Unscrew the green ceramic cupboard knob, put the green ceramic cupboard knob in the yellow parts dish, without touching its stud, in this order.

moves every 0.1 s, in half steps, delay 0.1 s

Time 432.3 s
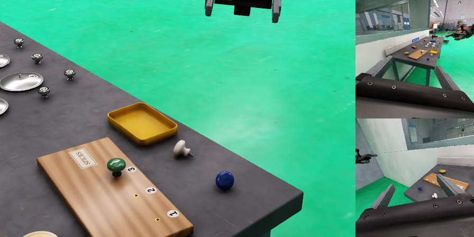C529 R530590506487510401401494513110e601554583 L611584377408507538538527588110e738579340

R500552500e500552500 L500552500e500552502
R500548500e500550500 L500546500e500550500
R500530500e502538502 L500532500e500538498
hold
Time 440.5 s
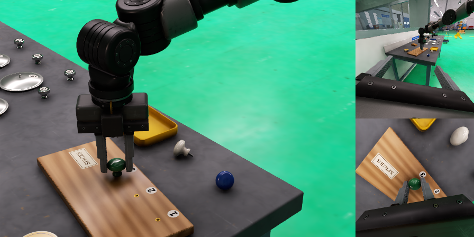C529 R475639456500600500600500509031e542560482 L612594377408507538538526588110e738591340

R502502498500408500500
R502502500500390500500e502506504
R500502500500378500500e502502504
R500502500500374500500e504508502
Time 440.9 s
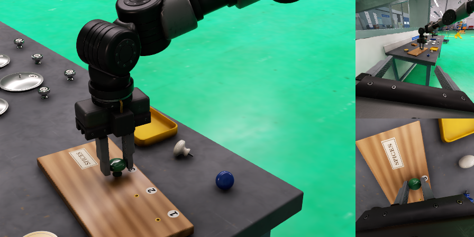C529 R475639456500600500582500558031e542560482 L611594377408507538538526588110e738591340

R500502500500374500500
R500502498498376500500e500500502
R500502498498376500500
R500500498500384500511e502506502
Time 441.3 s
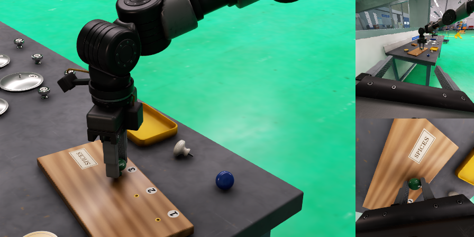C529 R475639456500600500514500599031e541560482 L612594377408507538538527588110e738591340

R500500498500420500500
hold
R500500500498492500500
R500500502498508500500
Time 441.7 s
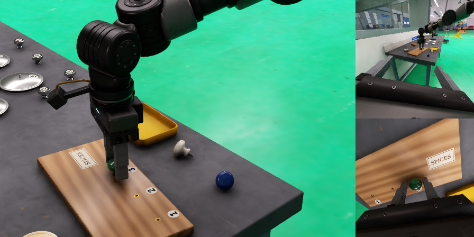C529 R475639456500600501460499592042e542560482 L611594377408507538538526588110e738591340

R500500502500548500500
R500500502500594500500e512528501
R500500500500626500500
R500500500500634500500
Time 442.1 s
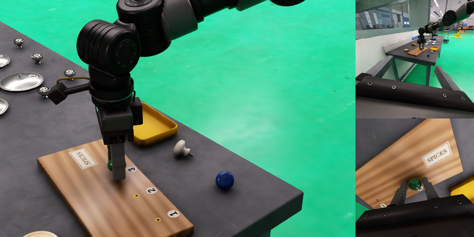C529 R475639456500600500486500599042e542562482 L611594377408507538538527588110e738591340

R500500498500634500500
R502500500500634500500
R500500500500634500500
R502500500500634500500
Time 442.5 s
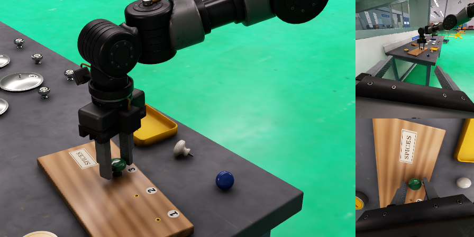C529 R475639456500600500566500575042e546569481 L611594377408507538538526588110e738590340

R500500500502632500500
R502500500502634500500
R500500500502634500500e501486468
R500500500500634500500
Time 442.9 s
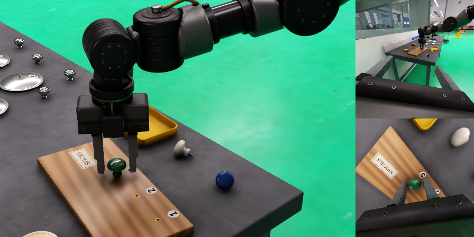C529 R475639456500600500600500497042e549572478 L611594377408507538538526588110e738590340

R500500500500634500500
R500498500502632500500
R500498500502632500500
R500498500502634500500
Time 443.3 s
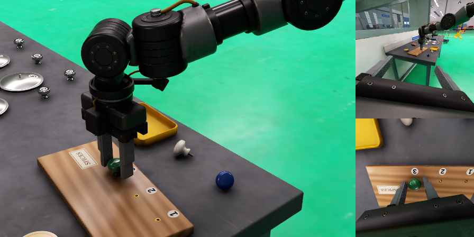C529 R475639456500600499562500422042e548567472 L611594377408507538538526588110e738591340

R500500500500634500500e487470493
R502500500500634500500e494490499
R500500502500634500500e502504500
R500498500500634500500e500500500
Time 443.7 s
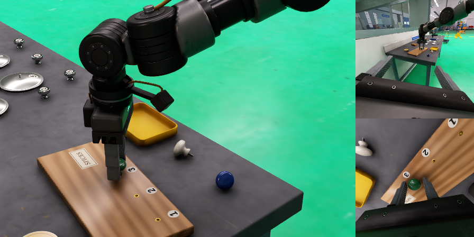C529 R475639456500600500481500402042e546561470 L611594377408507538538526588110e738591340

R500500500500634500500e500500500
R500500500500634500500e500500500
R500500500500634500500e500502502
R500500500500634500500e502504502
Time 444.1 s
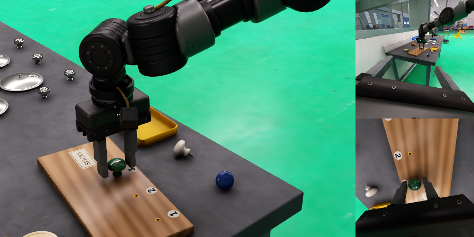C529 R475639456500600500413500451042e546561470 L611594377408507538538526588110e738591340

R500500500500636500500e500498500
R500500502500626500484e500500500
R500498500500584500500
R500500500500538500500
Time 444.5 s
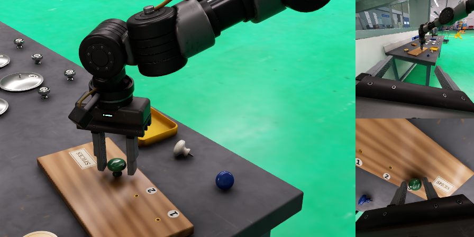C529 R475639456500600500406500534038e545561470 L611594377408507538538526588110e738591340

hold
hold
hold
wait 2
R500500500500452500500
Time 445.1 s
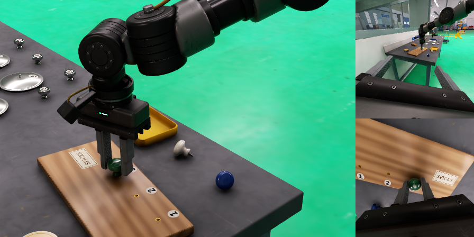C529 R475639456500600500413500549031e545560470 L611594377408507538538526588110e738591340

R500500500500404500500e515540509
R500500500500370500500
R500500500498366500500
R500500500498366500500
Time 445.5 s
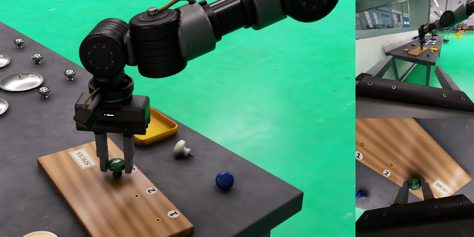C529 R475639456500600500400500503031e547566472 L611594377408507538538526588110e738591340

R500500500500366500500
R500500500500366500500
R500500502500364500500
R500500502500366500500
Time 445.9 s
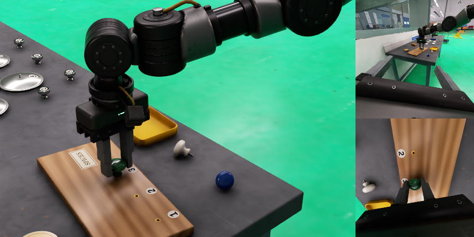C529 R475639456500600500433500425031e549572476 L611594377408507538538527588110e738591340

R500500502500366500500
R500500502500368500500
R500500502500366500500e476466520
R500500500500366500500
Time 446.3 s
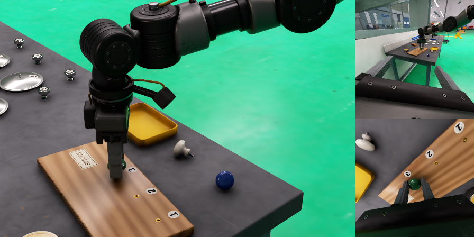C529 R475639456500600500513500401031e548571480 L611594377408507538538526588110e738591340

R500500500500366500500
R500500500500368500500
R500500500500366500500e484464501
R500500500500366500500e492480499
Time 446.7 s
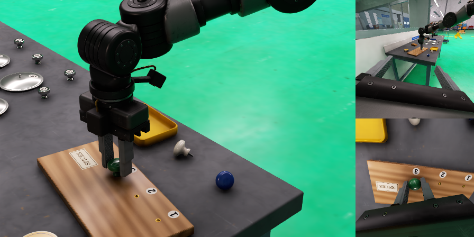C529 R475639456500600500584500446031e543563483 L611594377408507538538527588110e738591340

R500500500500366500500e498496500
R500500500500366500500e500502500
R500500500500366500500e500498500
R500500500500366500500e500498500
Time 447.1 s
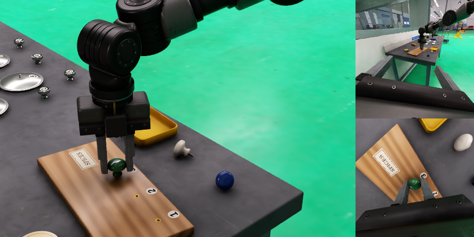C529 R475639456500600500596500529031e542561483 L611594377408507538538526588110e738591340

R500500500500368500500e500498500
R500500500500366500500e500500500
R500500500500364500500e502504500
R500500500500366500500
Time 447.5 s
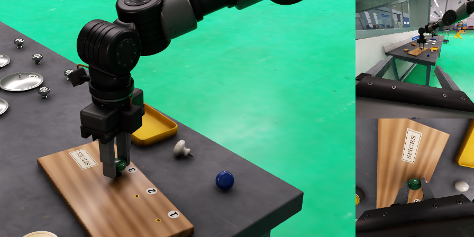C529 R475639456500600500540500592031e542560483 L611594377408507538538526588110e738591340

R500500502500374500510e500500502
R500500502500414500500
R500500502500458500500
hold
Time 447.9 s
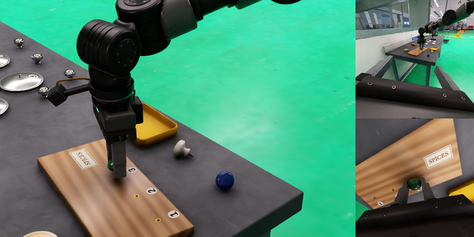C529 R475639456500600500464500593039e542560483 L611594377408507538538526588110e738591340

R500500500500508500500
R500500498500550500500e510520501
R500500498500594500500
R502500500500624500500
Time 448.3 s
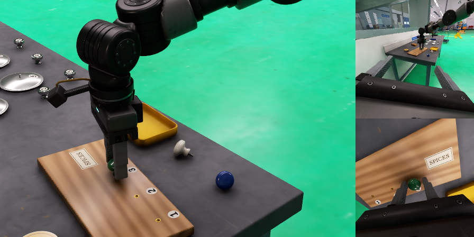C529 R475639456500600500469500595041e542561483 L611594377408507538538527588110e738591340

R500498500500634500500
R502500500500634500500
R500500500500636500500
R502502500502634500500
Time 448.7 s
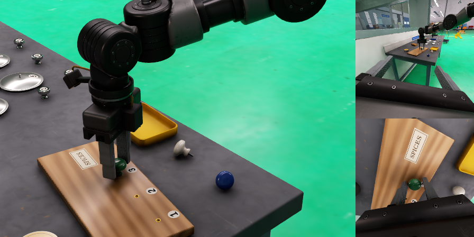C529 R475639456500600500549500587041e546569482 L611594377408507538538526588110e738591340

R500500500502636500500
R500500500502634500500
R500500500500632500500
R500500500500634500500e501486470
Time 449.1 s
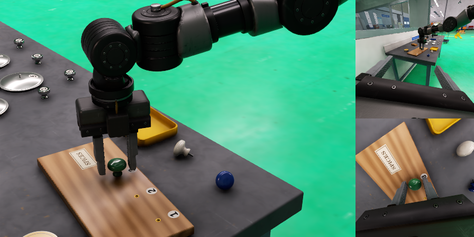C529 R475639456500600500598500519041e549572478 L611594377408507538538526588110e738591340

R500500500500634500500
R500498500502632500500
R500498500502634500500
R502498500502632500500
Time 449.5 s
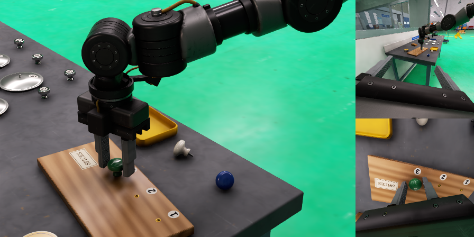C529 R475639456500600499578500437041e548569473 L611594377408507538538526588110e738591340

R500498500502634500500e485460487
R500498500500632500500
R500500502500634500500e494486499
R500500500500634500500e500500500
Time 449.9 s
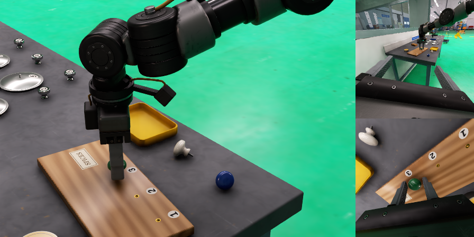C529 R475639456500600500502500400041e546561470 L611594377408507538538526588110e738591340

R500500500500634500500e502506502
R500500500500636500500e502504502
R500500500500634500500e500498500
R500500500500636500500e500498500
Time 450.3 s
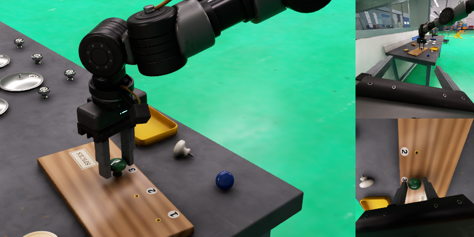C529 R475639456500600500426500433041e546561470 L611594377408507538538527588110e738590340

R500498500500634500500e500502500
R500500500500634500500e500502502
R500502500500624500485
R500500500500584500500e500494498
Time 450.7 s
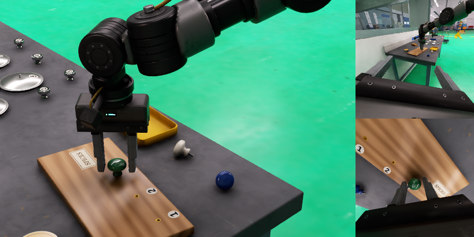C529 R475639456500600500401500514041e546561470 L611594377408507538538526588110e738591340

hold
hold
hold
hold
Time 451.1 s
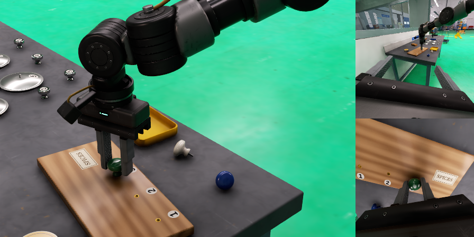C529 R475639456500600500413500549031e545560470 L611594377408507538538526588110e738591340

hold
R500500500500452500500
R500500500500404500500
R500500500500372500500
R500500500498368500500
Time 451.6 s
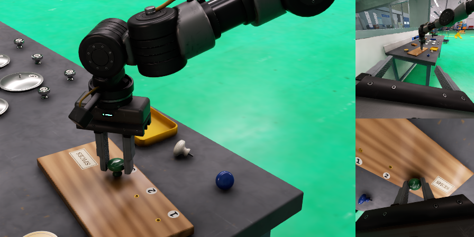C529 R475639456500600500401500513031e546562471 L611594377408507538538526588110e738591340

R500498500498366500500
R500498500500366500500
R500498502500366502500
R500498502500364500500
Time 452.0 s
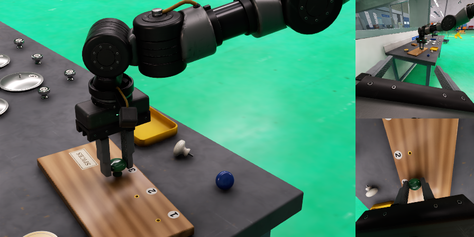C529 R475639456500600500425500434031e549570474 L611594377408507538538526588110e738591340

R500498502500366500500
R500500502500368500500
R500500502500366500500e482482526
R500500502500366500500
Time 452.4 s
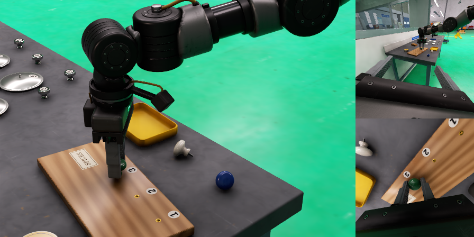C529 R475639456500600500503500400031e549573479 L611594377408507538538526588110e738591340

R500500502500366500500
R500498502500366500500
R500498500500366498500
R500498500500366498500
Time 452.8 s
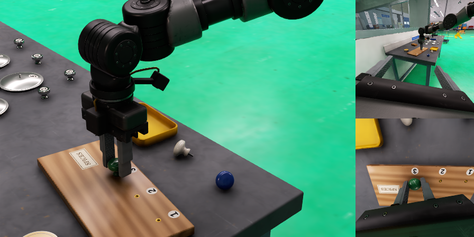C529 R475639456500600500578500438031e545567483 L611594377408507538538526588110e738590340

R500500500500368500500e486470497
R500500502500368500500e496492502
R500500502500368500500e500502502
R500500502500366500500e502504502
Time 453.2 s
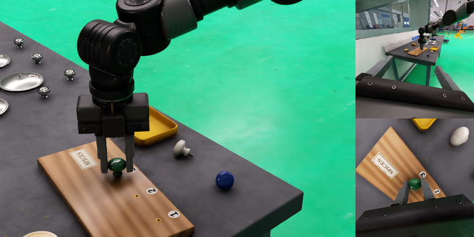C529 R475639456500600500598500519031e542560483 L611594377408507538538526588110e738591340

R500498502500366500500e498498498
R500498500500366500500e500498500
R500498500500366500500e500500500
R500498500500366500500e500498500
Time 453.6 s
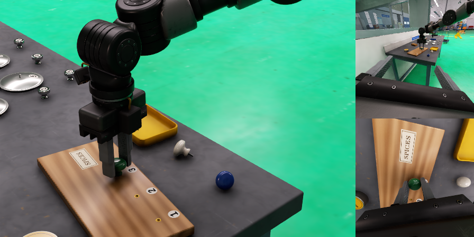C529 R475639456500600500549500587031e542560483 L611594377408507538538526588110e738591340

R500498500500366500500e500500500
R500500500500372500510
R500500500500414500500
R500500500500458500500
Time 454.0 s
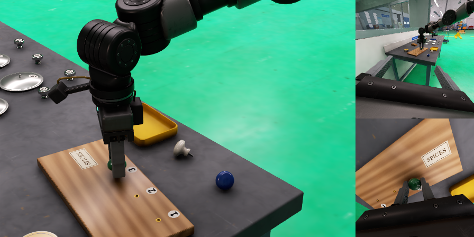C529 R475639456500600500469500595032e542560483 L611594377408507538538526588110e738591340

hold
R500498500500508500500
R500498500500550500500e506516503
R500500500500594500500
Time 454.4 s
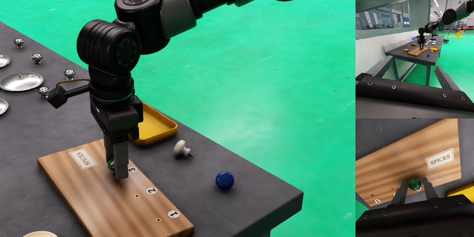C529 R475639456500600500463500593041e541559482 L611594377408507538538526588110e738591340

R500502500500626500500
R500500500500634500500
R500500500500634500500
R502500500500634500500
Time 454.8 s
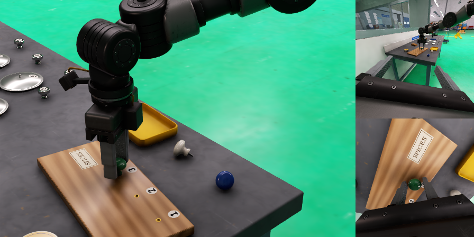C529 R475639456500600500539500592041e543564483 L611594377408507538538526588110e738591340

R500500500500634500500
R500500500500634500500
R500500500502636500500
R500500500502634500500
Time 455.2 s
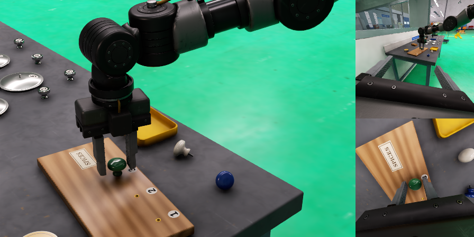C529 R475639456500600499596500530041e547571481 L611594377408507538538526588110e738591340

R500500498502632500500e510498471
R500500500500632500500
R502500500500634500500
R500498500502634500500e491466471
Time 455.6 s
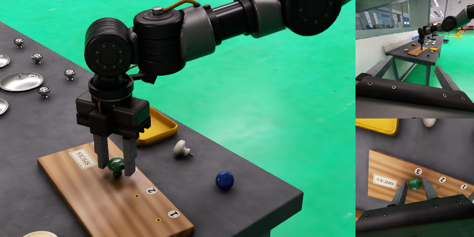C529 R475639456500600499584499446041e549572476 L611594377408507538538526588110e738591340

R500498500502634500500
R500498500502632500500
R502500500500634500500
R500500502500634500500e489466493
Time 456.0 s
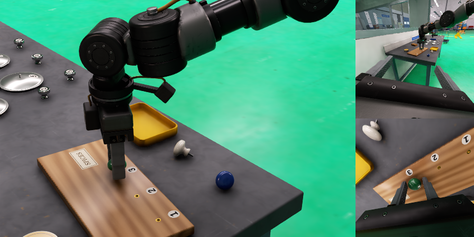C529 R475639456500600500513500401041e547565471 L611594377408507538538526588110e738591340

R500500502500634500500e496486498
R500498502502634500500e500498500
R500500500500634500500e498500500
R500500498500634500500e500500500
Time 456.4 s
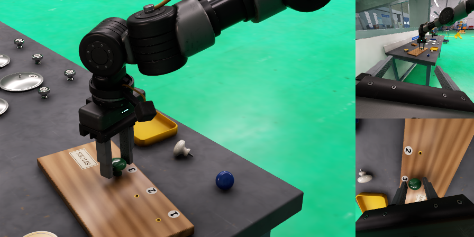C529 R475639456500600500433500426041e546561470 L611594377408507538538527588110e738590340

R500500500500634500500e500502500
R500500500500634500500e502504500
R500500500500636500500e498498500
R500500500500626500485e500498500
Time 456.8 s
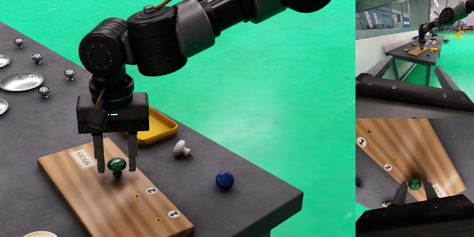C529 R475639456500600500400500503041e546561470 L611594377408507538538526588110e738591340

R500500500500586500500
R500500500
hold
hold
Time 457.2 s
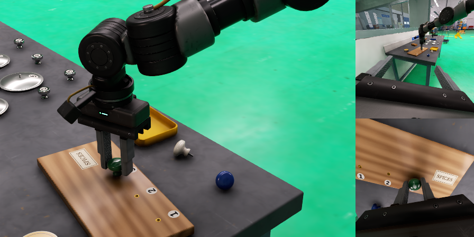C529 R475639456500600500413500550031e545560470 L611594377408507538538526588110e738591340

hold
hold
R500498500500452500500
R500498500500404500500e515538509
R500498500500370500500
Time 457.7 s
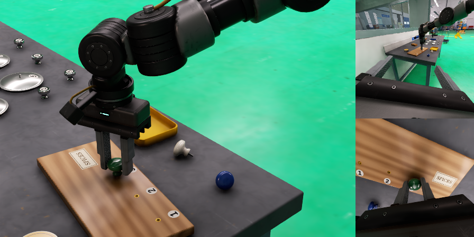C529 R475639456500600500406500534031e545561470 L611594377408507538538526588110e738591340

R500498500500366500500
R500498502498364500500
R500498502498366500500
R500498502500368500500
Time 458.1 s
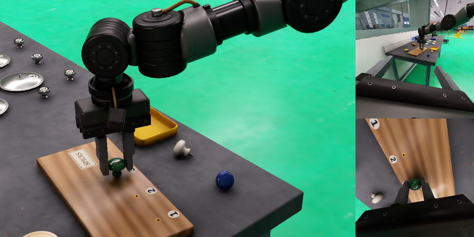C529 R475639456500600500413500450031e549569474 L611594377408507538538526588110e738591340

R500498500500366500500
R500498500500366500500
R500498500500368500500
R500498502500368500500
